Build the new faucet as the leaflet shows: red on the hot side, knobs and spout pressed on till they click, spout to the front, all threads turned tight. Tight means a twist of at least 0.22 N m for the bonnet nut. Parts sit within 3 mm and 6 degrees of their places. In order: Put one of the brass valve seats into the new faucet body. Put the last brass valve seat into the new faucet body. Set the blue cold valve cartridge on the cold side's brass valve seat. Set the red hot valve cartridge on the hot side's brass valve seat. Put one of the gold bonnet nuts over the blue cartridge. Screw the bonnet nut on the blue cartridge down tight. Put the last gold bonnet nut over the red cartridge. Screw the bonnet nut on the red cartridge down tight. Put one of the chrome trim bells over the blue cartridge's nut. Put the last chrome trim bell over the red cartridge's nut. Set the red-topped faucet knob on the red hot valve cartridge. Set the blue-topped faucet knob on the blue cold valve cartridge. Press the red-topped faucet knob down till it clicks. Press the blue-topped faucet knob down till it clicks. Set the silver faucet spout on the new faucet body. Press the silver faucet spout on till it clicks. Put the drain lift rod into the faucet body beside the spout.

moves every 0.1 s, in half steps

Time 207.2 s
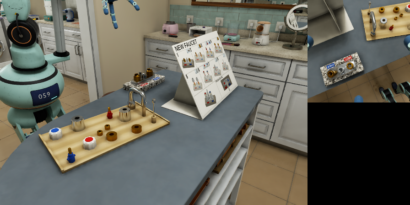C526 R469526515538577449408538488142t500418647i571541647m429541647e366453520

Rt500501500i499500500m501500500
R500504489505508498500t500512500i490494500m510494500
R500510472515520495500
R499514463520528493500t500510499i491495499m509495499
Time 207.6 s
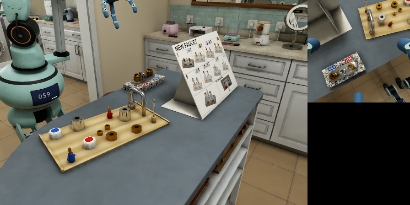C526 R469527511535580452409541500126t500429647i561535647m439535647e366453520

R498516465521530491500t500507499i491495499m509495499
R499516468521530491500t500506500i490495500m510495500
R500518470521528491500t500505500i490494500m510494500
R500518472521528491500t500506500i489494500m511494500
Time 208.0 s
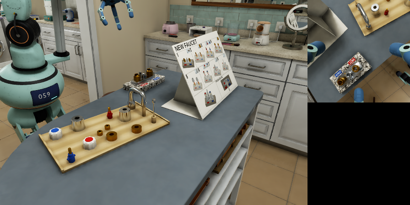C526 R468531504531585457415545527104t500437647i550529647m450529647e366453520

R499516474521530491500t500507500i490494500m510494500
R499516474519530490500t500508500i490494500m510494500
R499516474519530490500t500509500i490494500m510494500
R498516476519530490500t500509500i490494500m510494500
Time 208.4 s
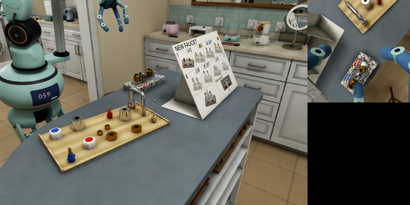C526 R468535499529589464427545552078t500447646i538522647m462522647e367453519

R500516478519530490500t500509500i490494500m510494500
R500516478519530490500t500511500i490494500m510494500
R500516478519528490500t500512500i489494500m510494500
R500516478519530490500t500512500i491495500m509495500
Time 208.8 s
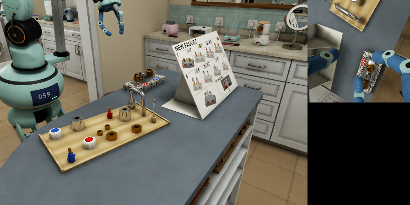C526 R468539494528591471445540573051t500461647i526515647m474515647e368454519

R500514478518530492500t500512500i495497500m505497500
R499514480516530491500t500512500i497498500m503498500
R499514480517530489500t500502500i496497499m504498499
R499514480517530489500t500505498i490494496m511494496
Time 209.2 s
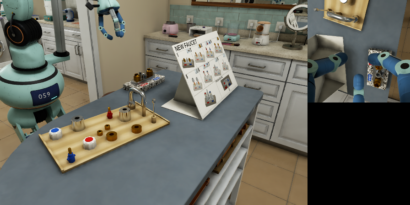C526 R468542490529593477467533588036t500471647i521512646m479512646e369454518

R499514480517530489500t500503499i497498499m503498499
R499514480519532490500t500509498i493496497m507496497
R498514482519532490500t500499500i503502501m497501501
R498514482516530491500t500500501i505503502m495503502
